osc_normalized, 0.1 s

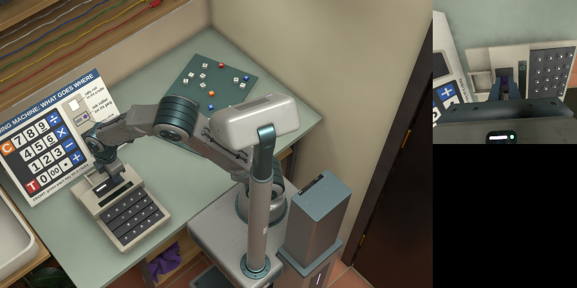R 445 297 106, 0 0 -100, -100 -1 0, 15. Base. Camera -530 623 1674, 45 -35 -82, -65 -76 -3

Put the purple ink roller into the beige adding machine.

[0.001, -0.001, -0.015, 0.000, 0.000, 0.000, 0.87, 0.000, 0.000, 0.000]
